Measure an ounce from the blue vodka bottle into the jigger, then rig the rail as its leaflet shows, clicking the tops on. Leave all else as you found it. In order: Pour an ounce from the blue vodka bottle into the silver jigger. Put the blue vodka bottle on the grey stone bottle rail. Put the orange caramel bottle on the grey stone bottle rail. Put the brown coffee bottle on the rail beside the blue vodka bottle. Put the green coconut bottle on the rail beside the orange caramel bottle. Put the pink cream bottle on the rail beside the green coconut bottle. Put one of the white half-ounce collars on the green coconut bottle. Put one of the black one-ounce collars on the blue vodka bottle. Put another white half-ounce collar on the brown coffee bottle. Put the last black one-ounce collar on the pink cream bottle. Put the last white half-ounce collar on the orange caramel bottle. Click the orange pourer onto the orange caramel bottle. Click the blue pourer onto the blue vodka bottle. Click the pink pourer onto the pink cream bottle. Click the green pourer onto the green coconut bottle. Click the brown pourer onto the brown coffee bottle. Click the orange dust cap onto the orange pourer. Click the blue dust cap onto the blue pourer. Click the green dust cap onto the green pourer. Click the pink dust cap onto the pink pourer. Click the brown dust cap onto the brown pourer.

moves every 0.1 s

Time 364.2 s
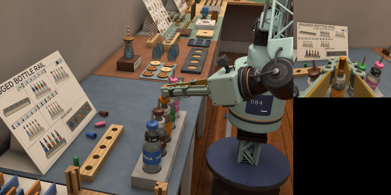C527 R519609480421533552556500583016e613504521

hold
R500501500500500500523
hold
hold
R500500501500500499500
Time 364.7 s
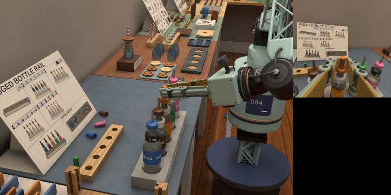C527 R519610480422533552556500583035e613504521

hold
hold
hold
R503496497
R508491494
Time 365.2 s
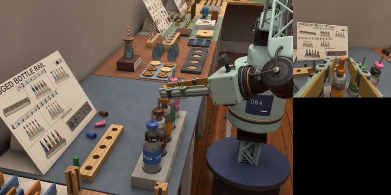C527 R520609480422534552556500583039e613503521

R515482491
R518474488
R511466491499500499500
R497462499498501497500
R478474508495501493500
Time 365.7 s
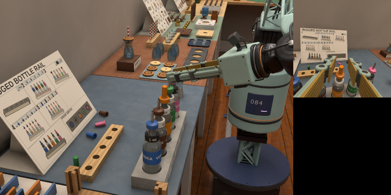C527 R524593477423538552556500583039e618497525

R463496513492500487500
R454514516490499484500
R453521517488499484500
R455524516488499484500
R455524516488499483500
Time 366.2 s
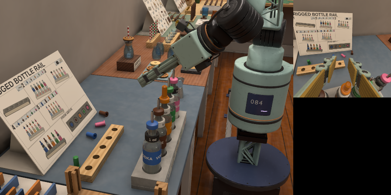C527 R501601485438565543556499583039e602489539

R455524516487499483500
R455524516487499484500
R454525516487498484500
R454525516487498483500
R454524517487499483500
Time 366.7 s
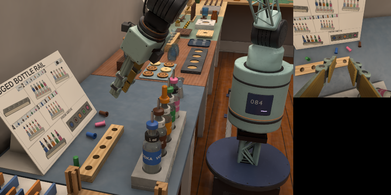C527 R479612492459586530556498583039e581490551

R454525516487499484500
R455526516487499485500
R456528516487499485500
R460531514488500486500
R465535512490500488500
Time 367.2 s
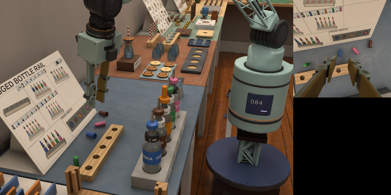C527 R455627500488599510556498583039e555503561

R476541509493499492500
R488544505496499497500
R497539501498500500500
R500528500
R500516501
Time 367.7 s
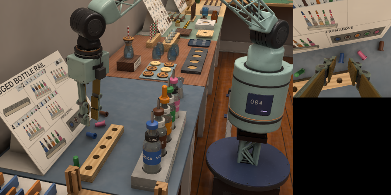C527 R450646502494600506555499583039e543514562

hold
hold
R500500500
hold
R500504500
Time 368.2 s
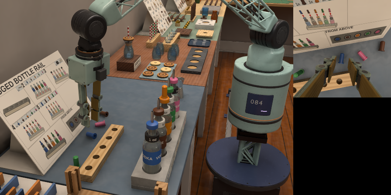C527 R450646502493600505555500583039e543514562

R499509500
R498516500500501500500
R498520501
R498522501
R498522501
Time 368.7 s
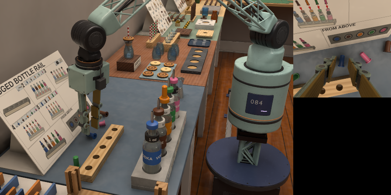C527 R449656502493600505556499583039e541518561

R498519501
R499515500
R499509500
R500504500
hold
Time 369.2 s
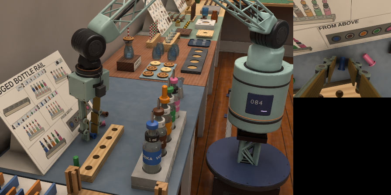C527 R449661503493600505556500583039e539522560

hold
R500500500499500500468
hold
R500500501500500500500
hold
